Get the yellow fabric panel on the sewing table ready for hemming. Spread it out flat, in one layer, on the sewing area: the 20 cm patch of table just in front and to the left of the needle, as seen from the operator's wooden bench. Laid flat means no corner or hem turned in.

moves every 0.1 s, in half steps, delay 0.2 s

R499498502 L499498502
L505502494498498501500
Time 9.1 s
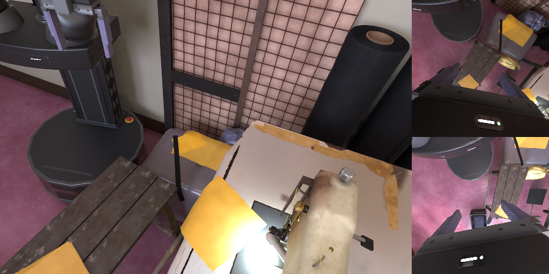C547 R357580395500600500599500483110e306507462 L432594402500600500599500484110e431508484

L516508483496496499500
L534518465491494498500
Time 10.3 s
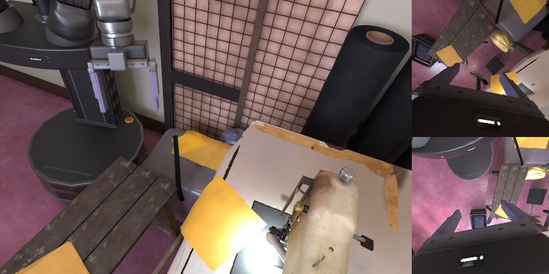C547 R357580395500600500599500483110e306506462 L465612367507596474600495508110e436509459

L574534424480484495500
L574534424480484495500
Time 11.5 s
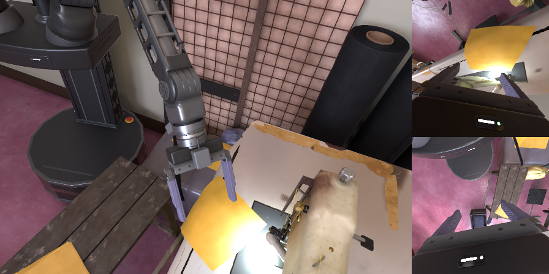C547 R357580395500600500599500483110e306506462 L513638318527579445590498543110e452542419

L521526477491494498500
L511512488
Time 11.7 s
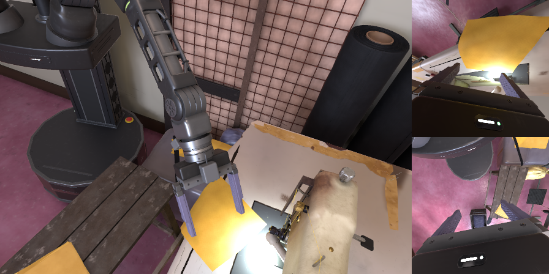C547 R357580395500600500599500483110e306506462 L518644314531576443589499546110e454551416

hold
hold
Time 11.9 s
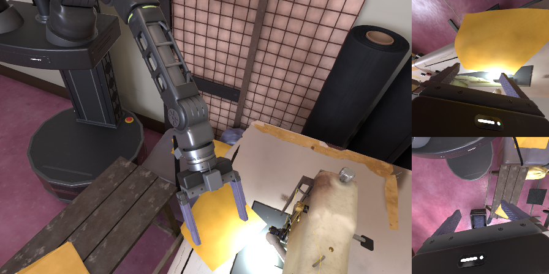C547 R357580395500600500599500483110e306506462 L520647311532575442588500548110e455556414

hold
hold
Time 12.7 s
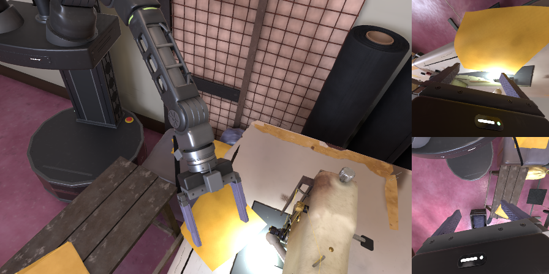C547 R357580395500600500599500483110e306506462 L520646311532574441588500548110e455557414

L506512507
L506516505
L502516501
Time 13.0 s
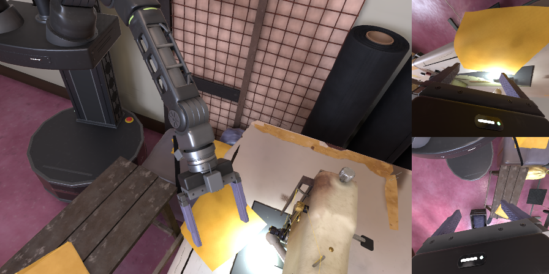C547 R357580395500600500599500483110e306506462 L520647311532574441588500548110e456557414

L501514502
L499514504499498498500
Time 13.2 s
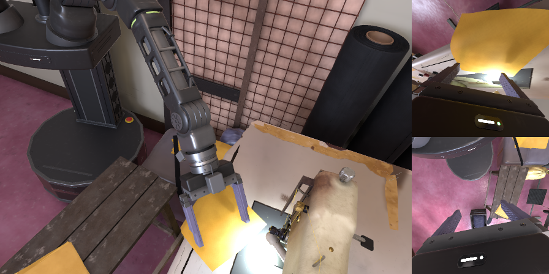C547 R357580395500600500599500483110e306506462 L521649312532574441588500548110e456559414

L505506509499494498500
L509506516500490500500
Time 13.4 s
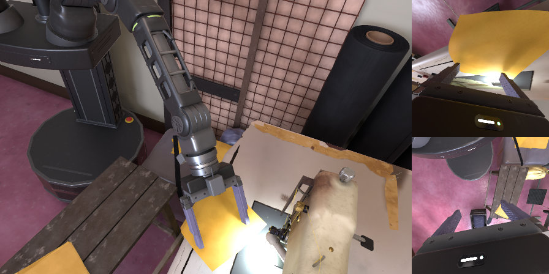C547 R357580395500600500599500483110e306506462 L521651312532574441588500548110e457561413

L517508524500482500500
L522508531500476500500
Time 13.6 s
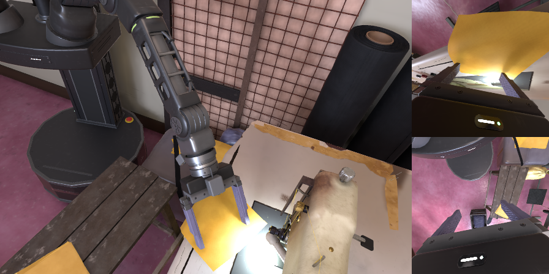C547 R357580395500600500599500483110e306506462 L522651312534574441587500550110e456560413

L525508536500474500500
L530508539500472500500
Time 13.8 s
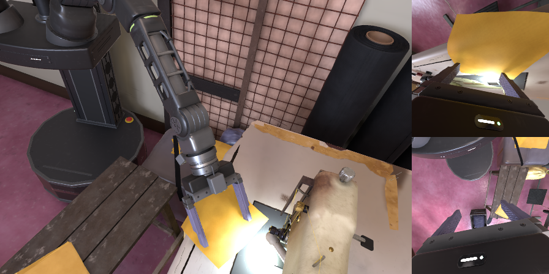C547 R357580395500600500599500483110e306506462 L524651314537573443584500555110e455559412

L532508539500472500500
L530508539499472498500
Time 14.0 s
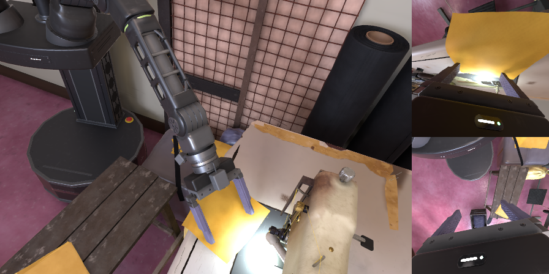C547 R357580395500600500599500483110e306506462 L527651317543573446578500562110e452558410

L533508541499472498500
L533508542499472498500
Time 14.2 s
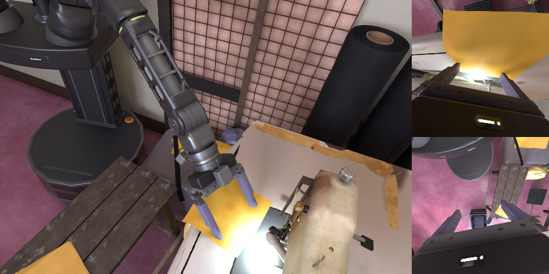C547 R357580395500600500599500483110e306506462 L530651321549572450571500570110e449558408

L538508545499472498500
L538508545499472498500
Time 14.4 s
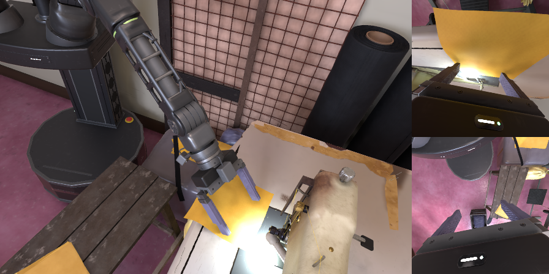C547 R357580395500600500599500483110e306506462 L534651325554571455564500577110e445559406

L539506541499474496500
L539506534498478494500
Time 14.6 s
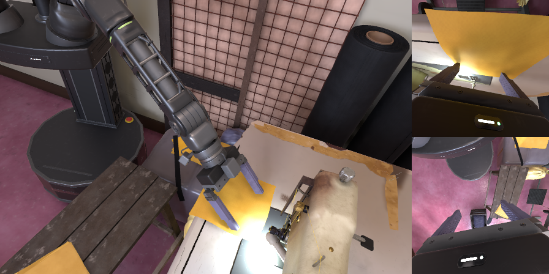C547 R357580395500600500599500483110e306506462 L538651329559570460556500583110e443560404

L540506524496482495500
L540506509496488493500
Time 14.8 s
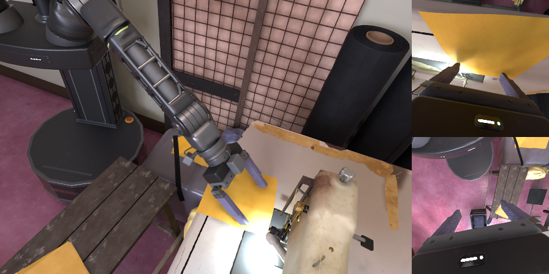C547 R357580395500600500599500483110e307506462 L542651333564569465548500588110e440563402

L543506498497492490500
L545506491495494489500
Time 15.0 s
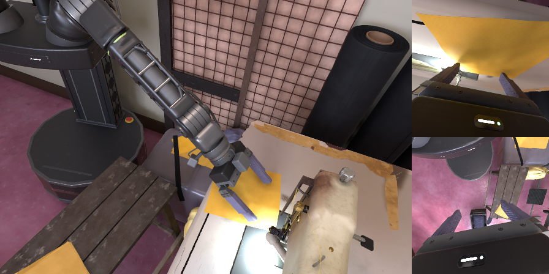C547 R357580395500600500599500483110e306506462 L547651335568566468542500591110e440567401

L538506487
L527506484499500496500
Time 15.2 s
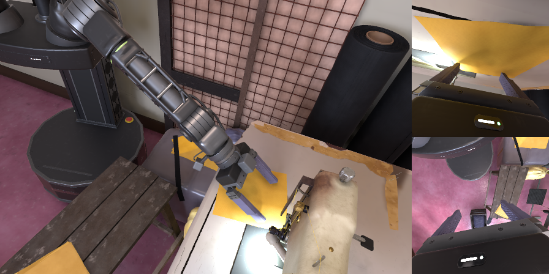C547 R357580395500600500599500483110e306506462 L552651334571563470539500592110e441573401

L511506482499502498500
L499506482500506500500
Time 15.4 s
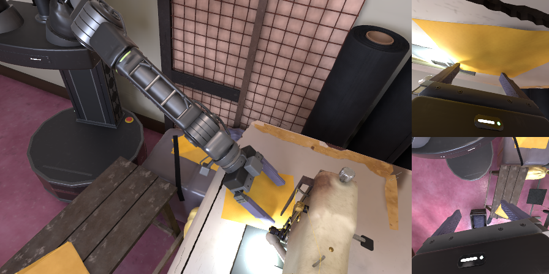C547 R357580395500600500599500483110e306506462 L556651333574561470538500592110e444579402

L494508485501514502500
L493508490501520502500
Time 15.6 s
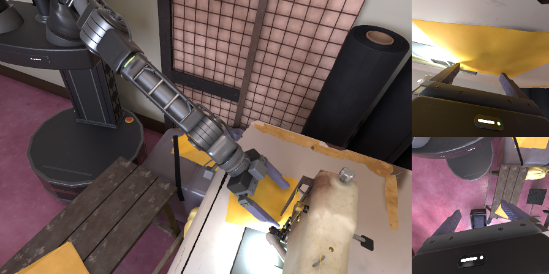C547 R357580395500600500599500483110e306506462 L558651330574560469539500592110e446583403

L493508496501520502500
L493508496501516502500
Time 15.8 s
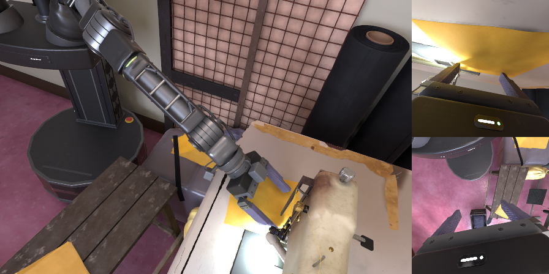C547 R357580395500600500599500483110e306506462 L558651328572559465543500590110e447582404

L493506498501510502500
hold
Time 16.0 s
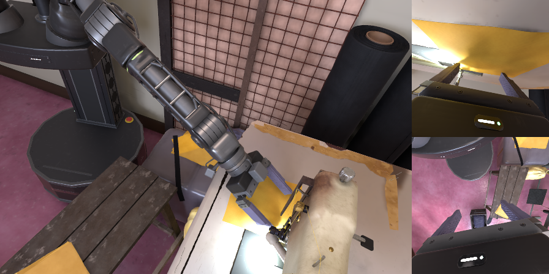C547 R357580395500600500599500483110e306506462 L557651327570559460550500587110e449579405

hold
L495500504
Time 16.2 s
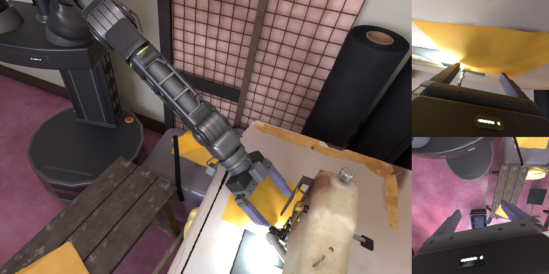C547 R357580395500600500599500483110e306507462 L557651326568559457553500585110e450577406

L495492504
L493476504
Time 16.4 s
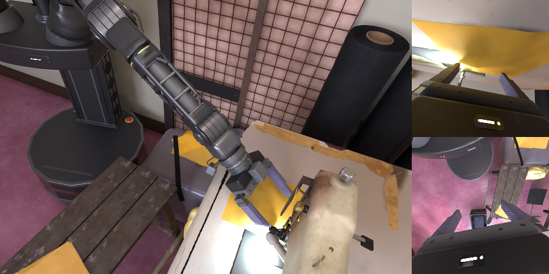C547 R357580395500600501599500483110e306507462 L557651326568559457554500584110e450577406

L490458507501500502500
L475446515504502505500
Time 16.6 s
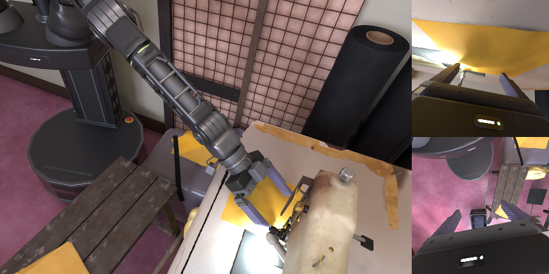C547 R357580395500600500599500483110e306507462 L556651326568560457554500584110e450576406

L459442522507504508500
L444440529510506512500
